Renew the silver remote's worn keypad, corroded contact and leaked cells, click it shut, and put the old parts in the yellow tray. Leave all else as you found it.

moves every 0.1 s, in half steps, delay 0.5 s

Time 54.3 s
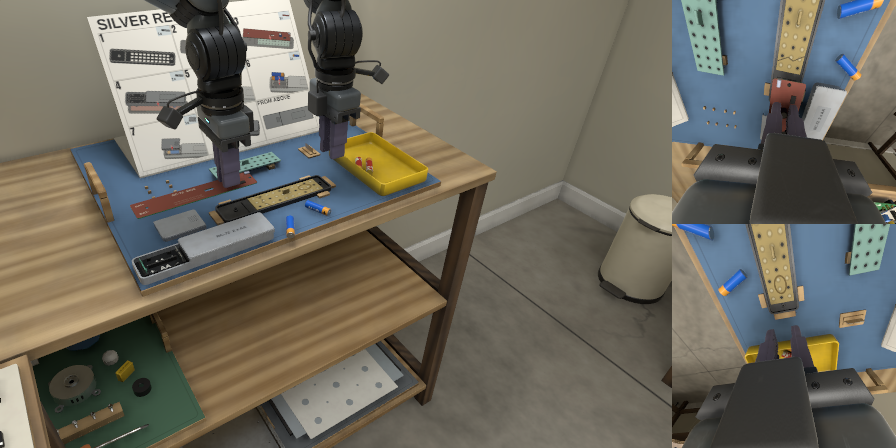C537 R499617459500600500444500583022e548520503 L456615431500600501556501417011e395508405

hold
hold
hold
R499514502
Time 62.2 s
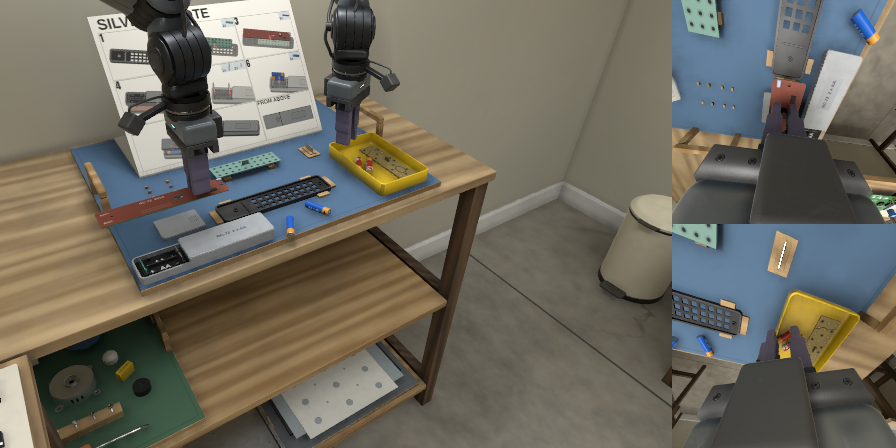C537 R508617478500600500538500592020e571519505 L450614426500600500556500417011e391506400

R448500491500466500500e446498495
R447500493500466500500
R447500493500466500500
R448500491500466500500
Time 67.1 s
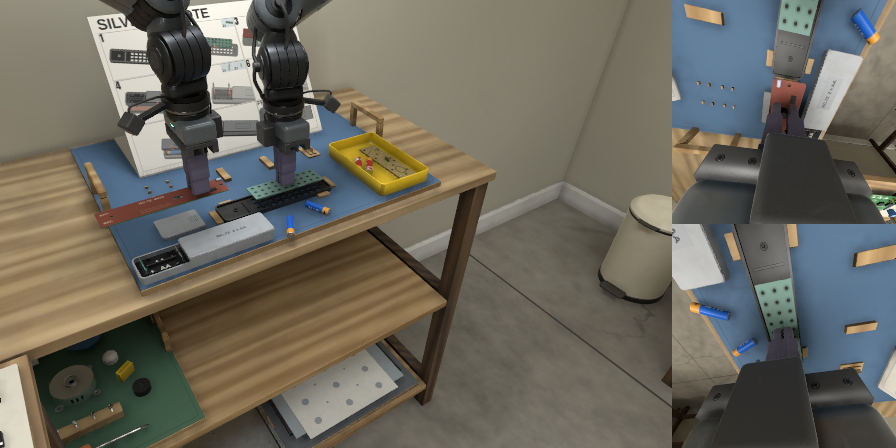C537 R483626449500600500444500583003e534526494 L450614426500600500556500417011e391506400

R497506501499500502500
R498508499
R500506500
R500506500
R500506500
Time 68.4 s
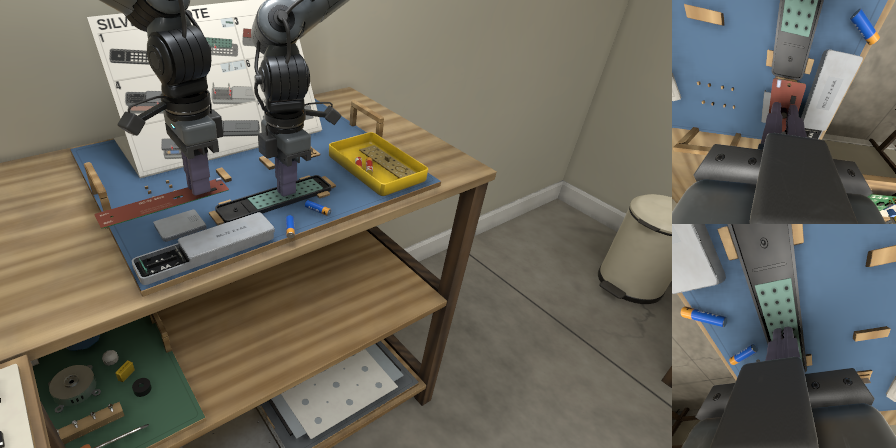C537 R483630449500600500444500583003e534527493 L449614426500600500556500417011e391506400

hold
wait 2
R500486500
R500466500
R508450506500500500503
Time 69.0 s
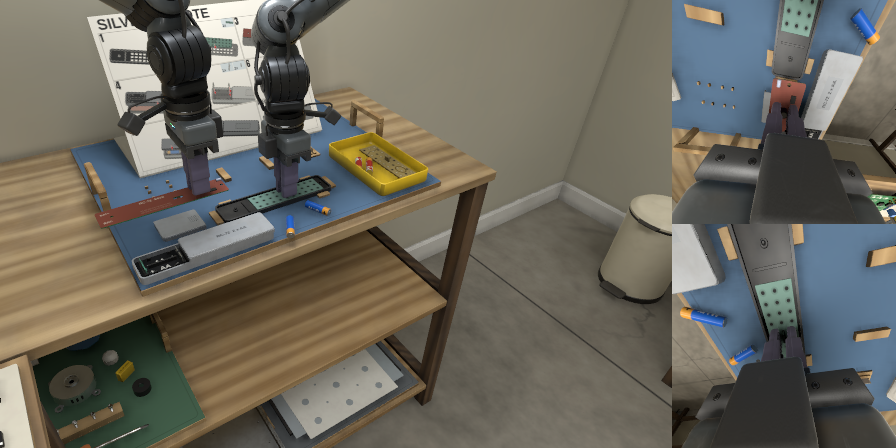C537 R483630449499600500444500583020e534527493 L450614426500600500556500417011e391506400

R525442517
R549450531501500498510 L510502507
R569466544e565468544 L527504518
R582476550500500500516e582466543 L548508532
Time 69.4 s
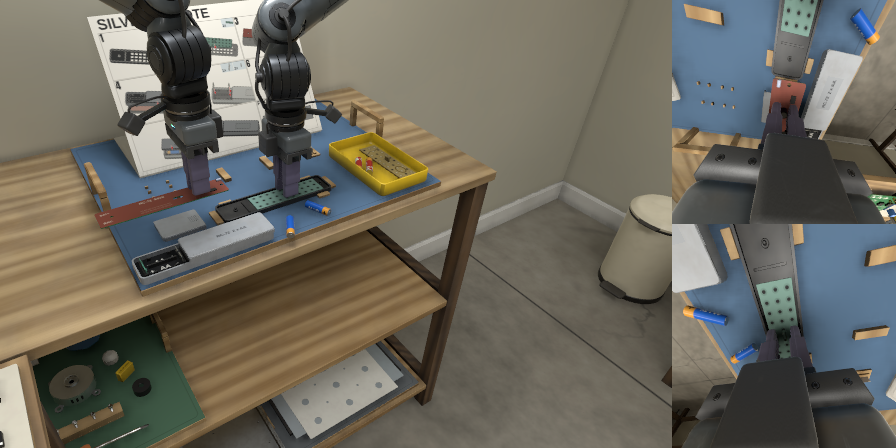C537 R483626449499600499444500583020e535526494 L450614426500600500556500417011e391506400

R587480554e592466536 L566512545
R585480553501500498506e594464529 L573514552
R578480548e592466521 L577514554
R567484540e580468513 L580514554
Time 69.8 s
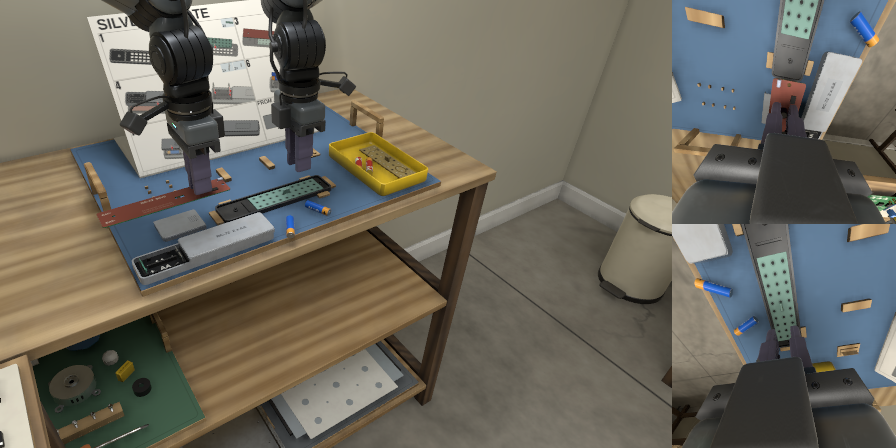C537 R493616455499600500444500583030e544520502 L452615428500600500556500417011e393507403

R550488529 L581514555
R528492519 L575518550
R510498507 L568522549
R502500501500500500503 L556524538
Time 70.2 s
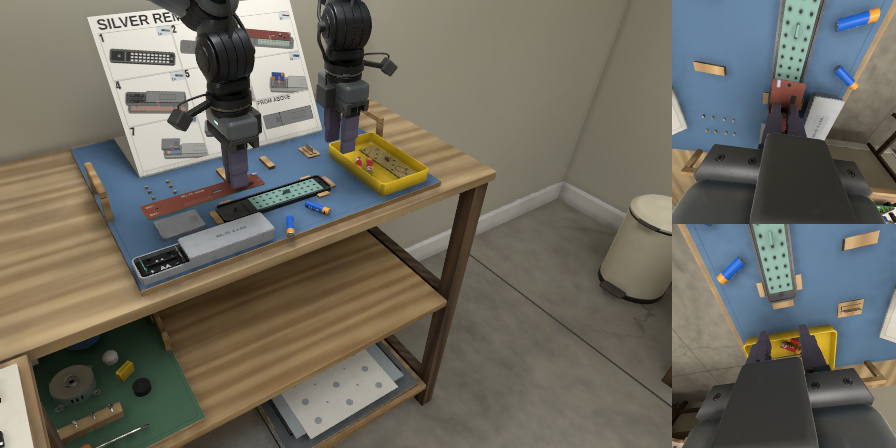C537 R511611467499600501444499583042e565512509 L467618438500600500556500417011e406513416

L540522527
L520516516
L508508506
hold
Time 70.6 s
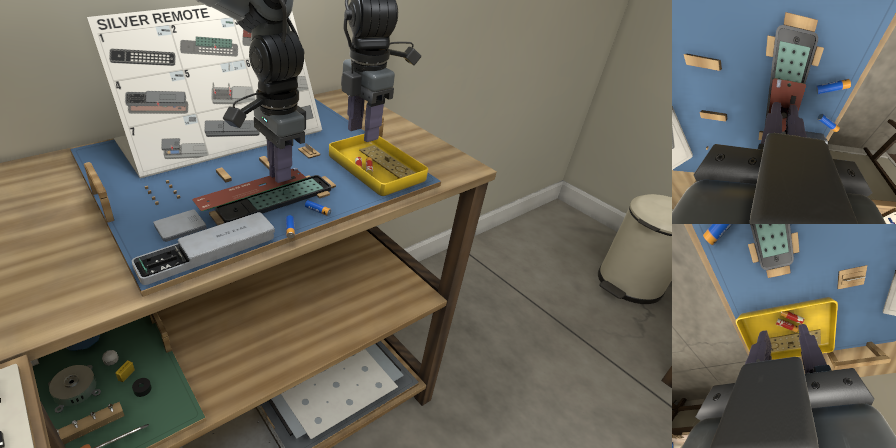C537 R519609471500600500444499583042e574508510 L484622450500600500556500417011e423518426

hold
hold
hold
hold
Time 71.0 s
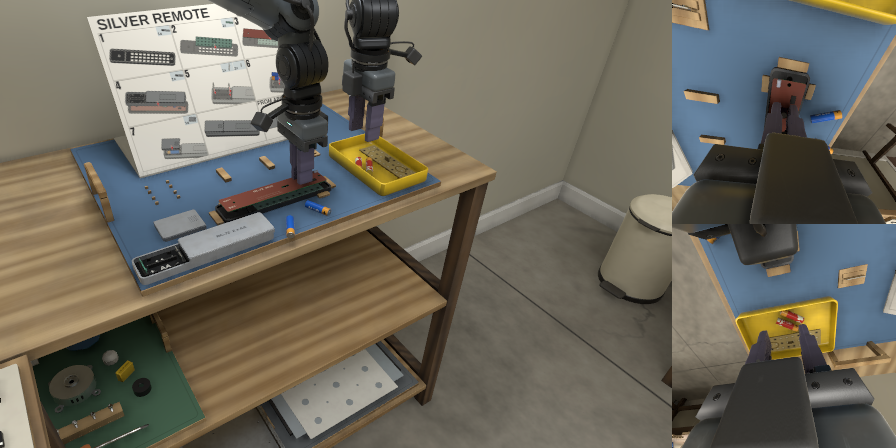C537 R519609471500600500444499583045e574508510 L490625454500600500556500417011e431521428

L500500500499500502500
L500502500
L500506500
L498506499e504498505
L500506500
R500500500 L500506500
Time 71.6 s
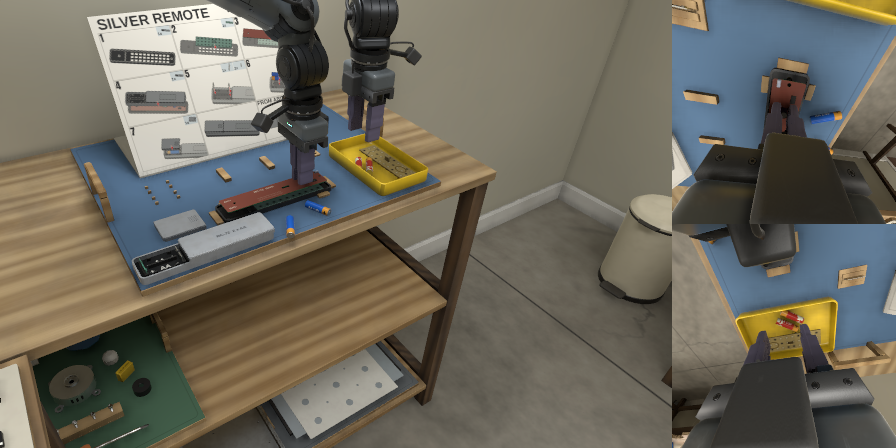C537 R518609471500600500444499583045e574508510 L490626454500600499556500417011e431521428

L500508500
L500510500
L500512500
hold
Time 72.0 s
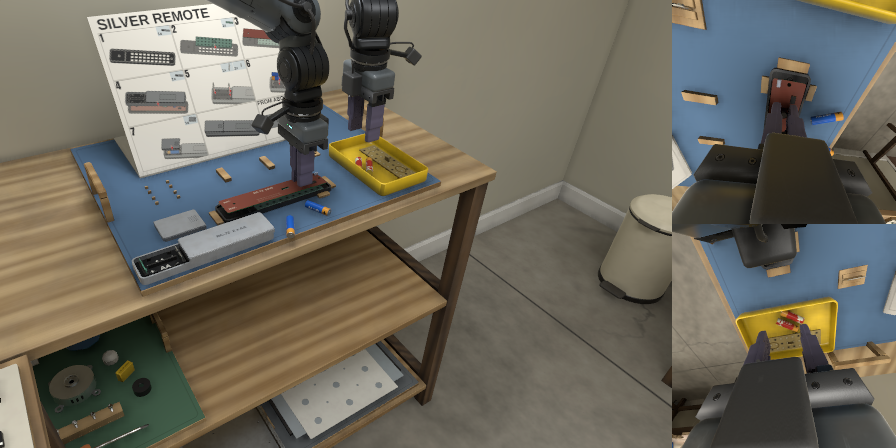C537 R518609471500600500444499583045e574508510 L490627454499600499556500417011e431521429

L501514498
hold
hold
L500506500
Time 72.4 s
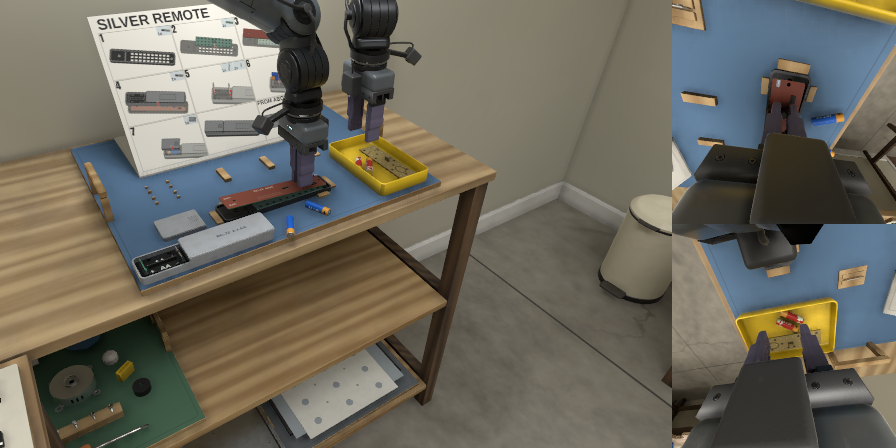C537 R518609471500600500444499583045e574508510 L490627454500600499556500417011e432521429

L498498499
L498490499
L500486500
L502490501
hold
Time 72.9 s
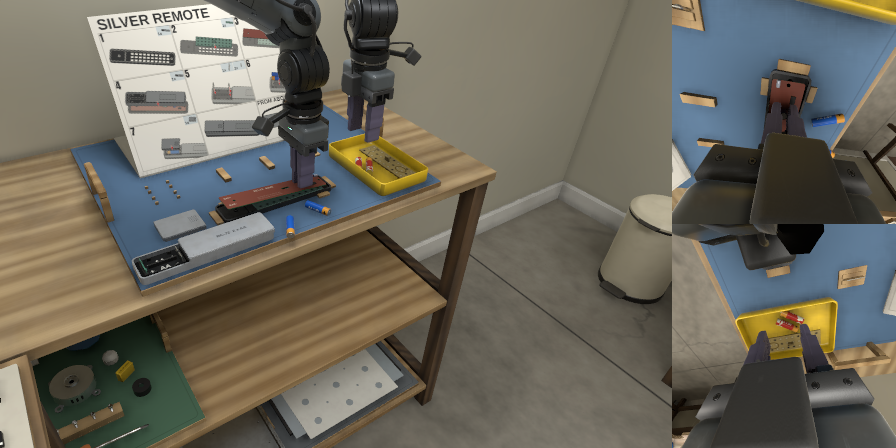C537 R518609471500600500444499583045e574508510 L490627454499600499556500417011e432521429

hold
hold
L501504498504502493500
L503508499506504487500
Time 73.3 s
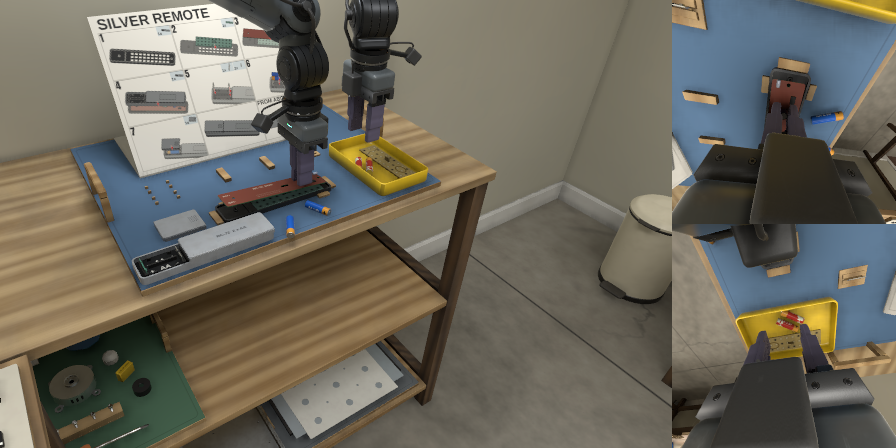C537 R518609471500600500444499583045e574508510 L490625454499600499556500417011e431520429

L498510499504502491500
L500508500
L502506501
L502508501
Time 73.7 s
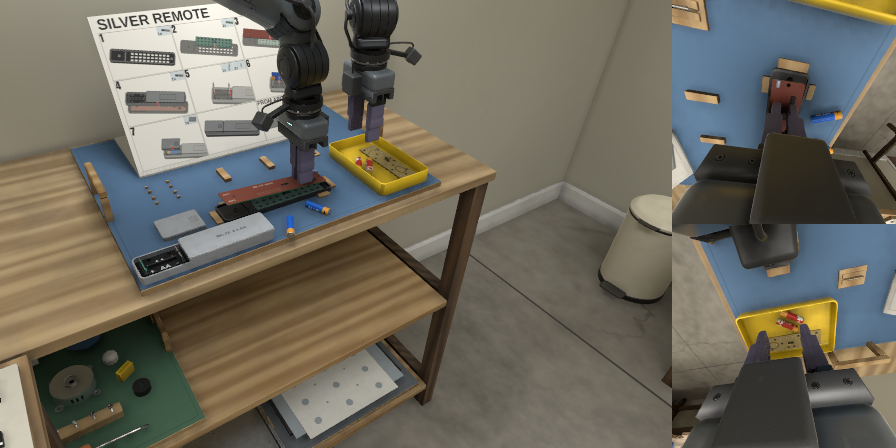C537 R519609471500600501444499583045e574508510 L491625454500600500556500417011e431520429

L502510501
L502512501
L502514501
L500516500
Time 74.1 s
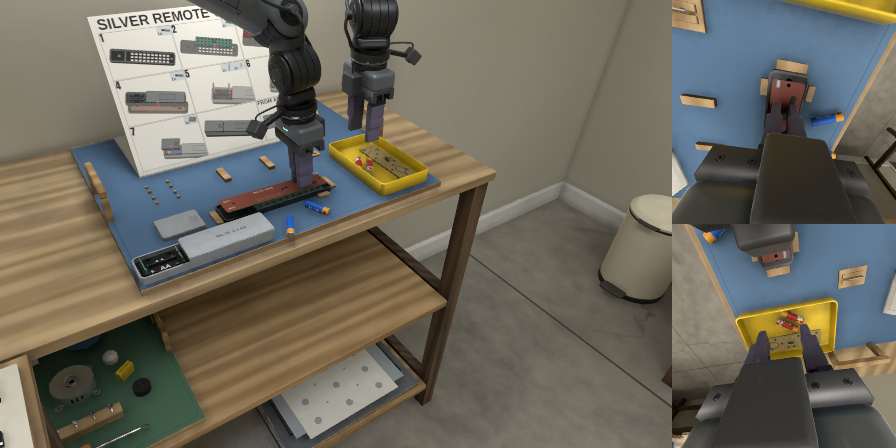C537 R518609471500600500444499583045e574508510 L490627454506600502555499416011e427521426

L500516500
L500518500
hold
hold
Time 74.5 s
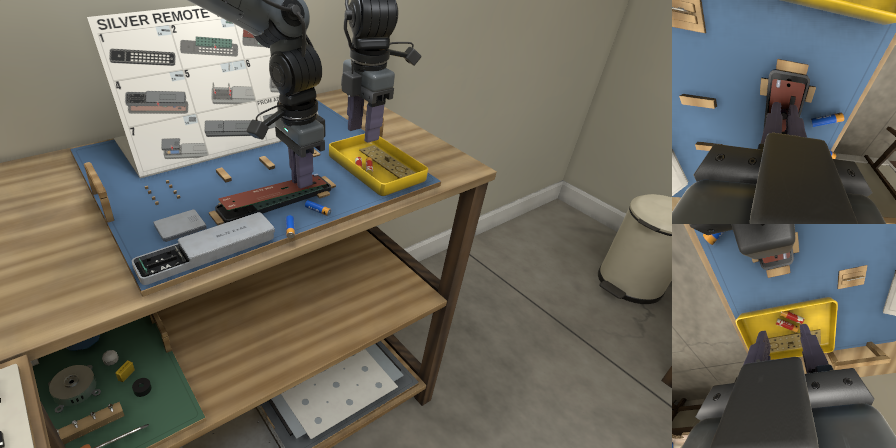C537 R518609471500600500444499583045e574508510 L490627454505600502555499416011e428521426

L501510498
L501502498
L501496498
L500490500
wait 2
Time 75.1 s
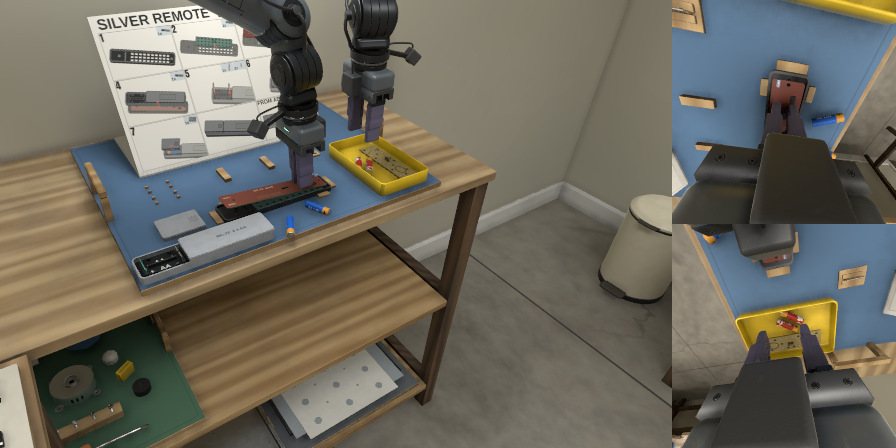C537 R518609471500600500444499583045e574508510 L490627454505600502555499416011e428521426

hold
L501500498503500495500
L501502498506500492500
L498506499
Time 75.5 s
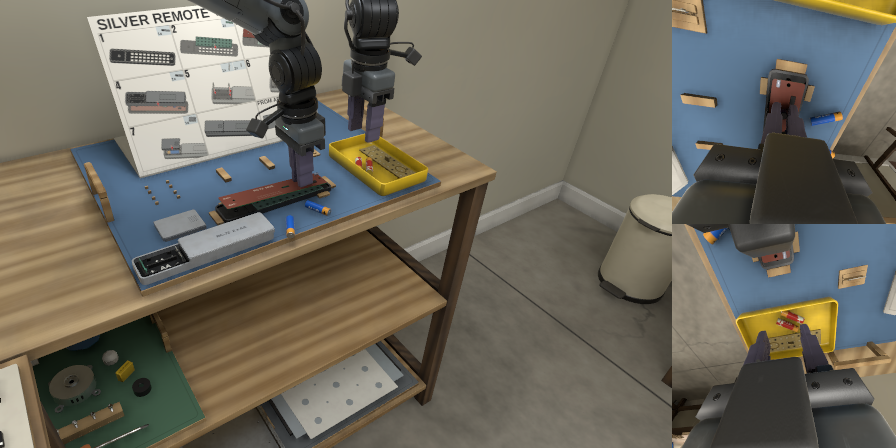C537 R518609471500600500444499583045e574508510 L490626454506600503555499416011e426521426

L502506501
L502506501
L500508500
L500510500
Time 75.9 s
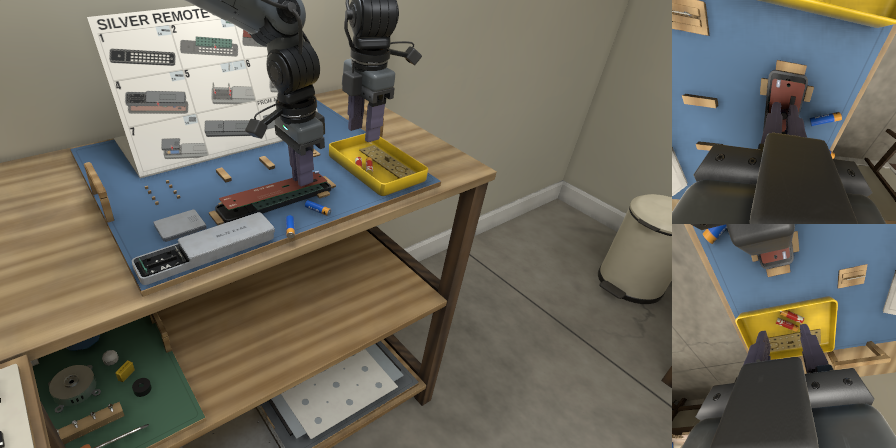C537 R518609471500600500444499583045e574508510 L490626454509600505555499416011e424521425

L500514500
L500516500
L500516500e502502501
L500518500
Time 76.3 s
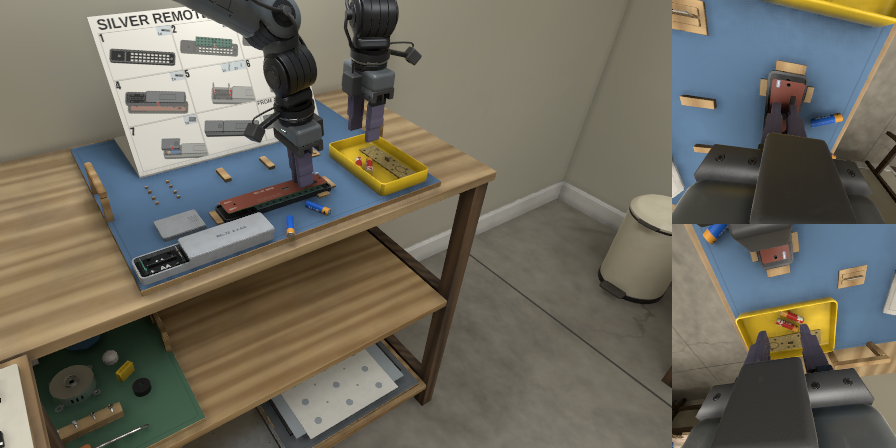C537 R518609471500600500444499583045e574508510 L491627454509599505555499416011e424522424

hold
L498518499
hold
hold
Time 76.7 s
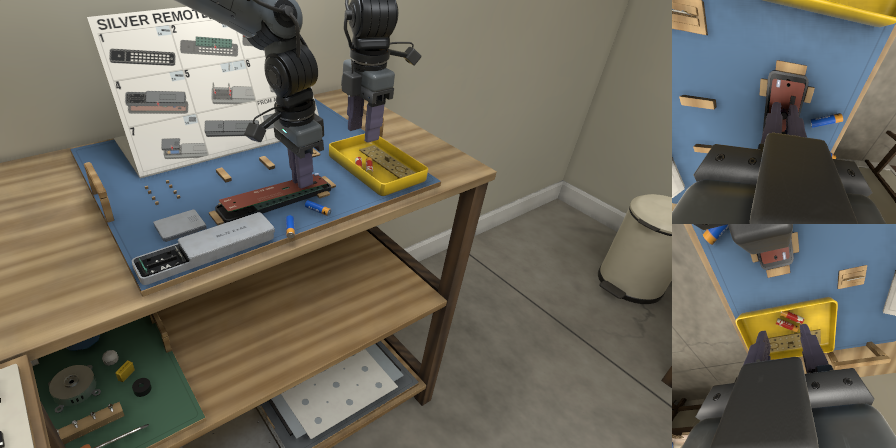C537 R518609471500600500444499583045e574508510 L491627454508600504555499416011e425521425

L498510499
L498504499
L498496499
L498490499
hold
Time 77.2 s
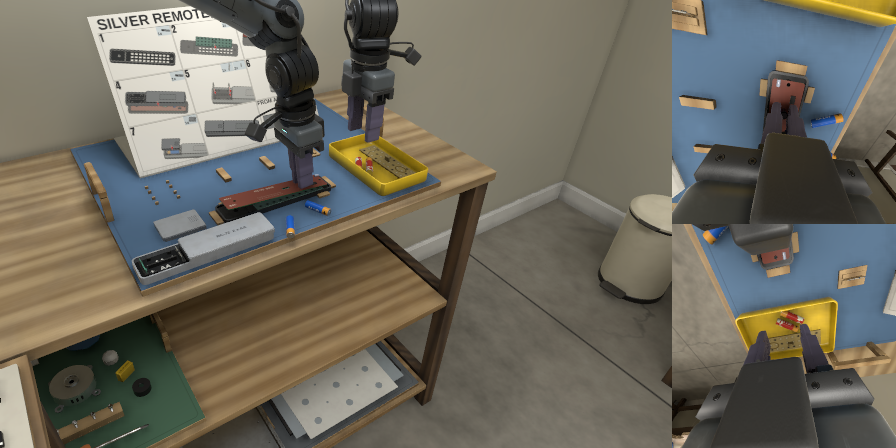C537 R518609471500600501444499583045e574508510 L491627454508600504555499416011e425521425

hold
hold
L500502500502500497500
L500502500504500493500
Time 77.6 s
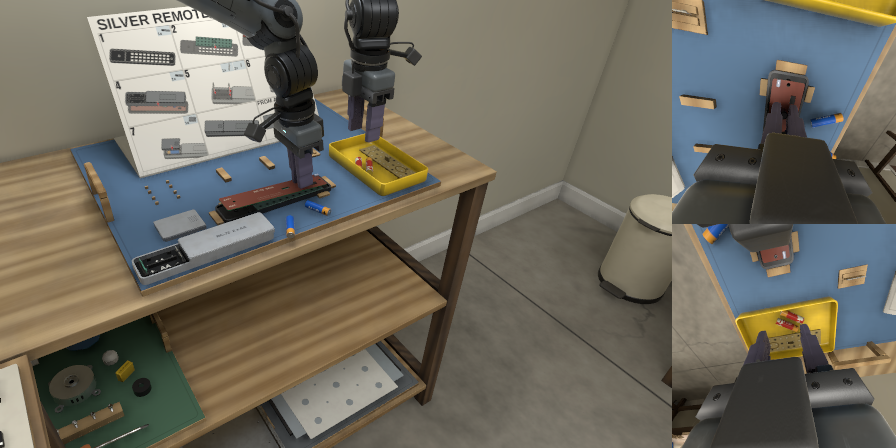C537 R518609471500600500444499583045e574508510 L490627454509599505555499416011e424521425

L500504500
L500506500
L502508501
L500508500
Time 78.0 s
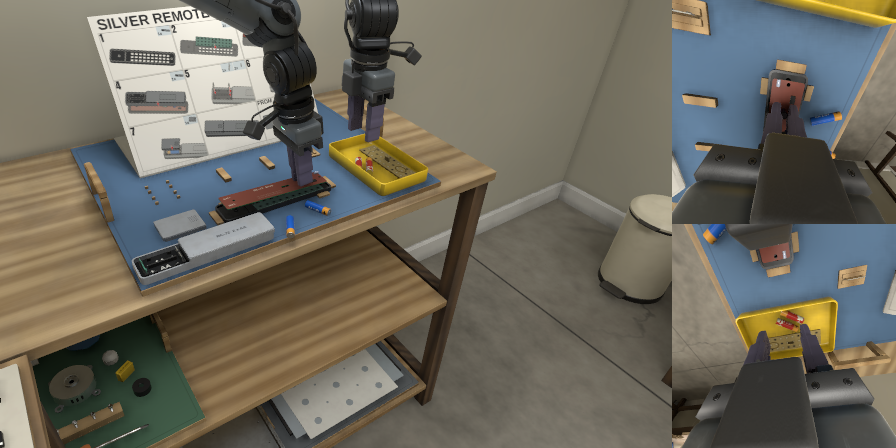C537 R518609471500600500444499583045e574508510 L491626454510599505555499416011e423521424

L500510500
L500514500
L500516500
L500516500
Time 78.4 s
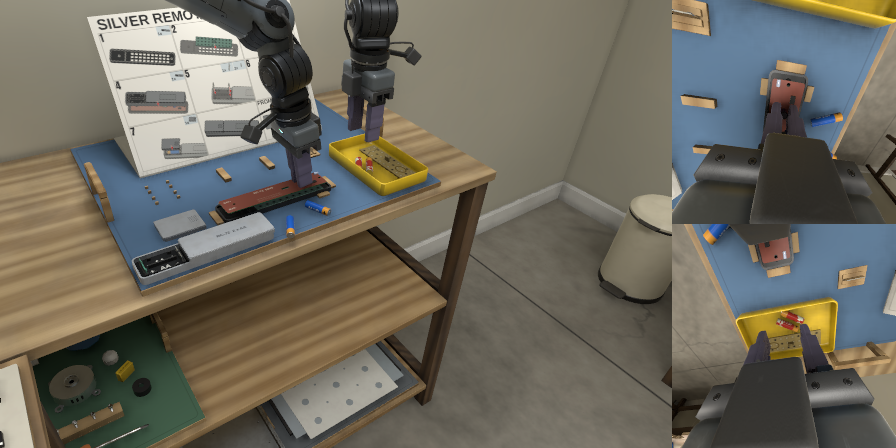C537 R519609471500600500444499583045e574508510 L491627454512599507555499416011e422521423

L500518500
hold
L500518500
hold
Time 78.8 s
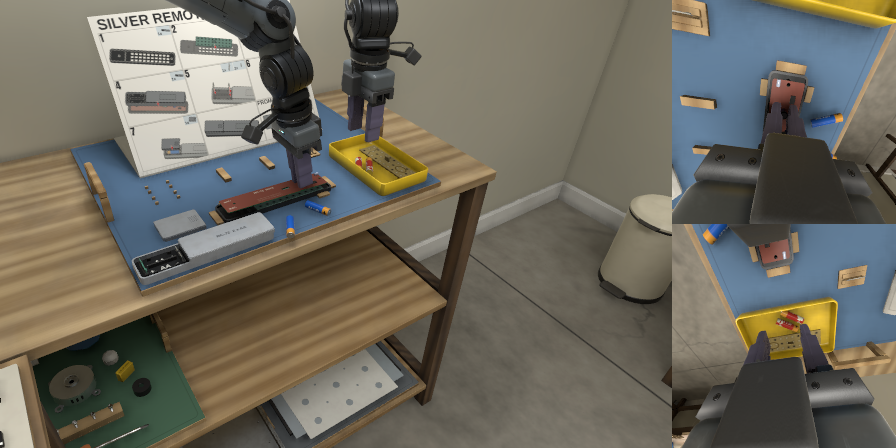C537 R518609471500600500444499583045e574508510 L491627454512599506555499416011e423521423

hold
L500510500
L498504499
L500496500
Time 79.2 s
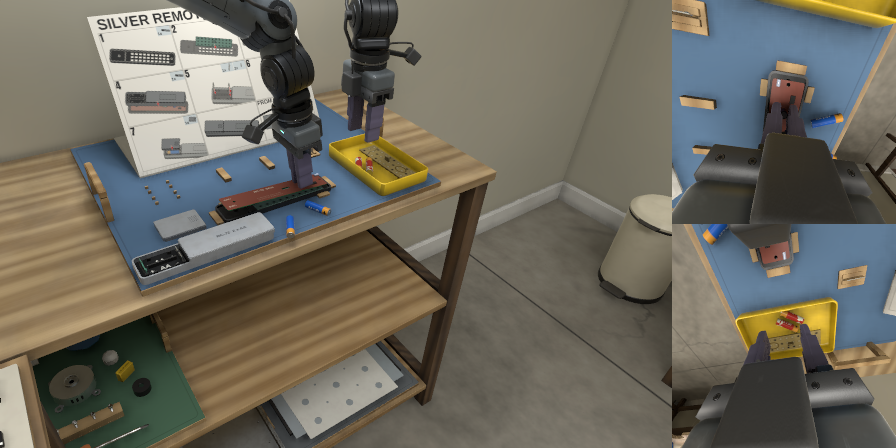C537 R518609471500600500444499583045e574508510 L491627454511599506555499416011e423521424

L500490500
hold
hold
hold
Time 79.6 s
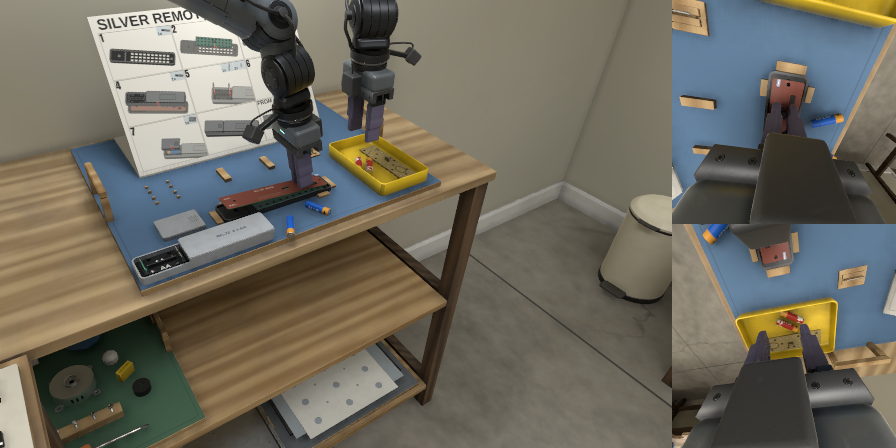C537 R518609471500600500444499583045e574508510 L491627454511599506555499416011e423522424

L501500498502500497500
L500502500504500493500
L498506499
L500508500
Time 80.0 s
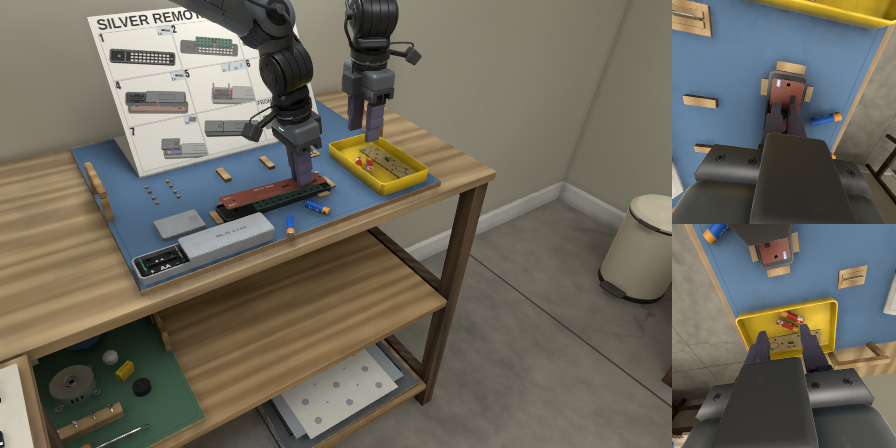C537 R518609471500600500444499583045e574508510 L490626454512599507555499416011e422521423

L500506500
L500508500
L500510500
L500512500
